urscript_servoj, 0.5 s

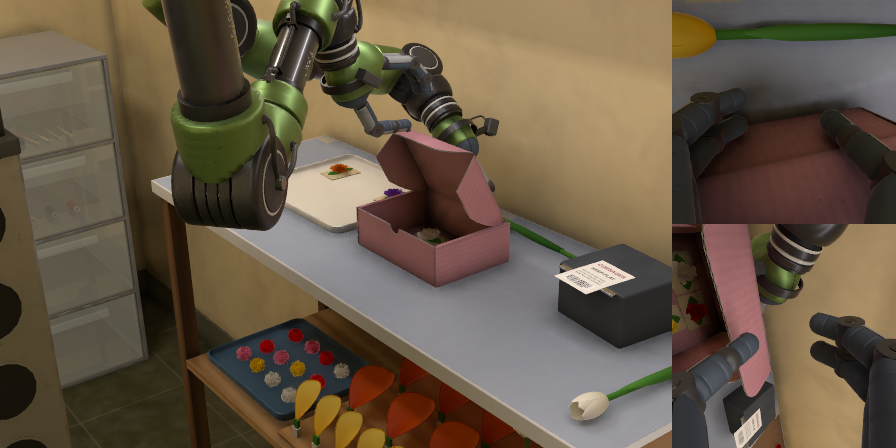R joints -38 4 116 -11 -107 35, 530 8 242, 83 -2 -56, 56 -1 83, 38, tips 0 -28 145, 12 27 147, -12 27 146. L joints -9 34 41 56 -75 69, 654 10 45, 13 -26 -96, -19 -95 23, 55, tips 0 36 145, 12 -35 147, -12 -36 147. Torso joints 715. Base. Camera -326 -1044 651, 52 76 -40, 81 -58 -4
servoj([-0.6576, 0.0749, 2.0236, -0.1869, -1.8715, 0.6047]) # right
rq_move(178) # right
set_thumb([0.000, -0.028, 0.145]) # right
set_index([0.012, 0.027, 0.147]) # right
set_middle([-0.012, 0.027, 0.146]) # right
servoj([-0.1524, 0.5969, 0.7119, 0.9839, -1.3153, 1.2116]) # left
rq_move(144) # left
set_thumb([0.000, 0.036, 0.145]) # left
set_index([0.012, -0.035, 0.147]) # left
set_middle([-0.012, -0.036, 0.147]) # left
set_torso([0.715])
set_base([0.000, 0.000, 0.0000])

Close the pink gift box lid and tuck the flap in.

servoj([-0.5953, 0.1373, 1.8814, -0.1064, -1.8705, 0.5850]) # right
rq_move(179) # right
set_thumb([0.000, -0.027, 0.145]) # right
servoj([-0.1524, 0.5958, 0.7138, 0.9838, -1.3157, 1.2120]) # left
set_thumb([0.000, 0.037, 0.145]) # left
set_middle([-0.012, -0.035, 0.147]) # left
